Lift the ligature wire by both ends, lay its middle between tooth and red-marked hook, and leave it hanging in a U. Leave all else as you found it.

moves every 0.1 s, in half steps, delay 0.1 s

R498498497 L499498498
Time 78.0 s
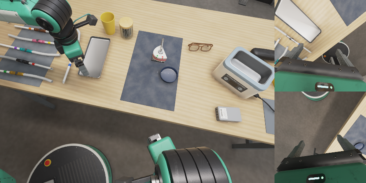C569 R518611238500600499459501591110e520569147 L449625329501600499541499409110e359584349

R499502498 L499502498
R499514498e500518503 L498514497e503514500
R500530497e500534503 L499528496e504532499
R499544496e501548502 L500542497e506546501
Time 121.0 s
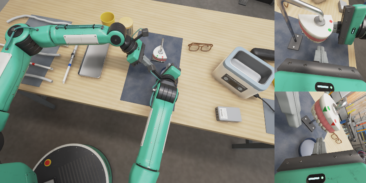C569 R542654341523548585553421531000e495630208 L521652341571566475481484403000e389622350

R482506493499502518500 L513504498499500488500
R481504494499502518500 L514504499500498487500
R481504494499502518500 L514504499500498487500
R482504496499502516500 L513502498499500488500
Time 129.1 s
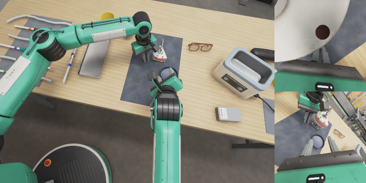C569 R533638321514553584569434530050e513623184 L515666358515598487410508457009e417618341

hold
L500502497502500499497
hold
hold
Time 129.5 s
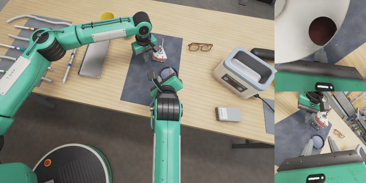C569 R533638321514553584569434530050e513623184 L515666358515598487410508457000e417618341

hold
L499498498
L499494498
L497488500
L497484500
L497482500
L499486498
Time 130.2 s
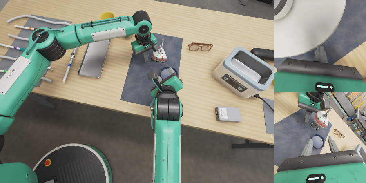C569 R533638321514553584569434530050e513622184 L515664359516598487410509457000e416617341

L498492497
L498496497
hold
hold
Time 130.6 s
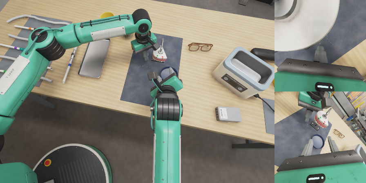C569 R533638321514553584569434530050e513622184 L514663359516598487410509457000e416617341

L498492497
L495486496
L490482497
L488480497
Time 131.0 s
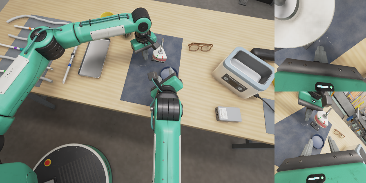C569 R533638321514553584569434530050e513623184 L514661359516598487410509457000e415616341

L485476496
L484474495e491484502
L481472494e490484503
L481472494
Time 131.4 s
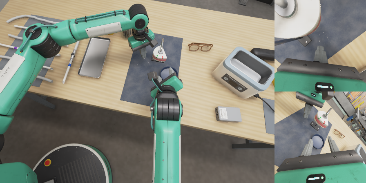C569 R533638321514553584569434530050e513622184 L510656358516598487410509457000e412613343

L482476496
L485480496
L489484496
L494488495
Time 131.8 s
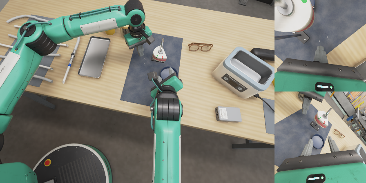C569 R533638321514553584569434530050e513622184 L507652358516598487410509457000e409612344

hold
L498496497
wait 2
R501496492500500497490 L498496497498496501500
R505496486499502496500 L497496492498492501500
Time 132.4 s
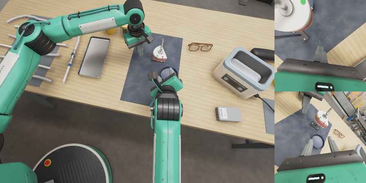C569 R533638321514553584569434530050e513622183 L507652358516598487410509457000e409612344

R507498480498504491500 L496496488500490503500
R506498478497504490500 L493496488500486503500
R505500476497504490500 L495496486498482504500
R505500476497504490500 L494496485496480505500
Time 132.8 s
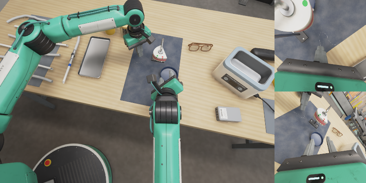C569 R535638317520553582565430530040e515620180 L506652356515598487414506449000e408612344

R505500476497504490500 L494494482498478507500
R502500476497504490500 L492494483499478506500
R499500476498504491500 L494494482499478506500
R496500475498504491500 L494494482498478507500
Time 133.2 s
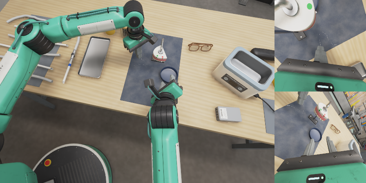C569 R536638313526553580561426529040e517619175 L505651353512598488424502435000e407611344

R495502476497504490500 L494494482496478505500
R493504478497504490500 L494494482498478504500
R490504480497504490500 L495494484499478506500e505492496
R490502480497504490500 L494494482498478507500e508492497
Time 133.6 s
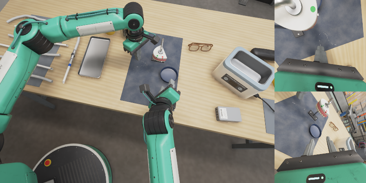C569 R535639308532553579556422529040e518617172 L504650350511599488435498424000e407610344

R490502480497504490500 L496494481498478507500e509492496
R488502481497504490500 L495494484496480505500
R485504484497504490500 L497494482498480504500
R486502485497504490500 L495494484499478506500
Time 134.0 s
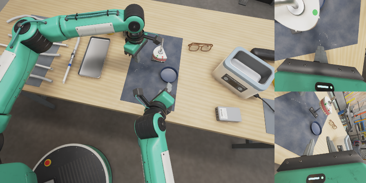C569 R533640305539551576551419529040e519616170 L503650347508599487448493415000e407609344

R485504486497504490500 L496494481498478507500
R483504488497504490500 L497494482498478507500
R482506489497504490500 L497494482498478507500
R480504490497504490500 L497494482498478504500
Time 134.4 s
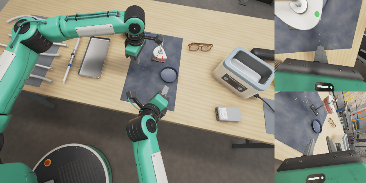C569 R529641302545550574545416530040e519616170 L503649343505599487464490407000e408608343

R481504492497504490500 L497494482498478504500
R481504494497504490500 L497492482498478507500
R479504496497504490500 L498492481498478507500
R480504497497504490500 L498494481499478506500
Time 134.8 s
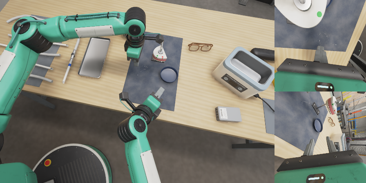C569 R525643302551548572539413530040e518615172 L502648340503599486480487403000e409607343

R482504499497504490500 L498494481498478504500
R480504500497504490500 L498494481496478505500e509492496
R480502500497504490500 L498492481498478507500
R483502500497506490500 L500492483499478506500
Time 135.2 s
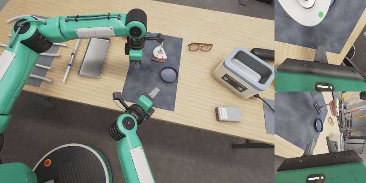C569 R521644302556545569533411531040e516614176 L502647337502599484497484401000e409606342

R484502505497506490500 L501494482499478506500
R483502508497504490500 L500494483496478505500
R486500508497504490500 L498494481496478505500
R485500506498504491500 L501494482499478506500
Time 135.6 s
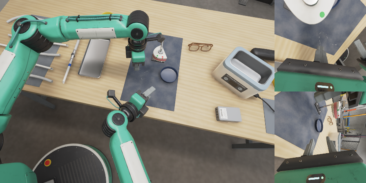C569 R518645303562542566528409532040e514614181 L502646333500598483514483402000e410605342

R488500507500502493500 L501494482499478506500
R492500503499502496500 L501494482496480505500
R496500501 L501494482496480505500
L501494482498478507500
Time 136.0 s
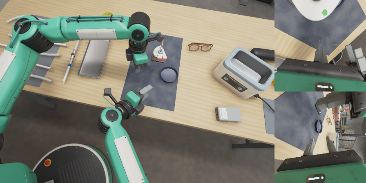C569 R516645305565540564524409533040e512613184 L503645330499598481530482406000e412605341

L503494480499478506500
L503494480499478506500e508492494
L502494483498478504500
L502494483496478505500
